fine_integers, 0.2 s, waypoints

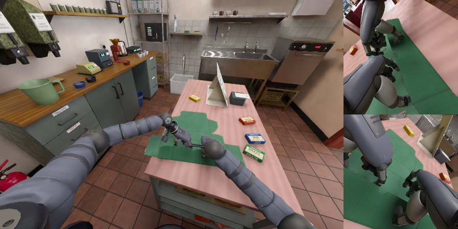R 533 -65 33, 10 1 -100, 100 2 10, 29, tips 14 16 107, 16 77 107, 6 43 74, -10 41 66, -21 39 60. L 535 45 16, 2 1 -100, -5 100 1, 44, tips 10 -9 123, 13 -91 124, 6 -44 74, -10 -40 66, -21 -39 60. Base. Camera 124 20 599, 76 17 -63, 23 -97 0
53280,-6490,3250,21525,21933,1112,2933,1367,1610,10675,1617,7748,10749,634,4339,7411,-962,4051,6630,-2138,3911,5964,53495,4491,1595,-854,31188,93,4357,1050,-885,12334,1322,-9107,12399,631,-4376,7433,-995,-4028,6622,-2142,-3903,5951,0,0,0

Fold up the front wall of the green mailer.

53944,-6663,1546,21438,21852,1145,2891,1685,1706,10678,1600,7769,10831,635,4332,7443,-963,4053,6640,-2150,3915,5986,53513,4608,158,-800,31385,267,4040,1409,-1072,12300,1709,-8910,12496,632,-4377,7354,-1003,-3970,6587,-2140,-3919,5919,14,0,2
